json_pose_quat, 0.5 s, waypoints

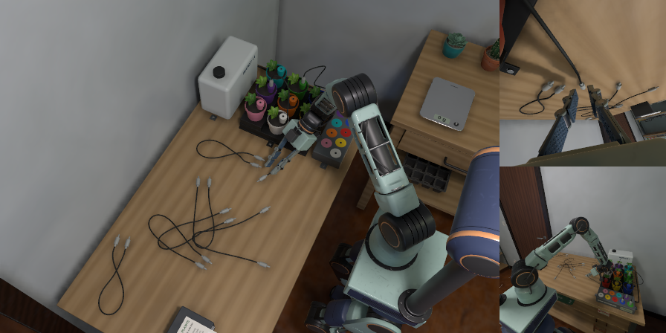R 478 -174 56, 33 59 -74, -87 49 0, 24. Base. Camera 179 608 1511, 22 -44 -87, -89 -46 0
{"arm": {"position": [0.478, -0.174, 0.056], "rotation": [0.310, -0.470, 0.806, 0.183], "gripper": 0.024}, "base": [0.000, 0.000, 0.000]}

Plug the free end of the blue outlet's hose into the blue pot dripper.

{"arm": {"position": [0.494, -0.149, 0.026], "rotation": [0.310, -0.471, 0.806, 0.183]}}
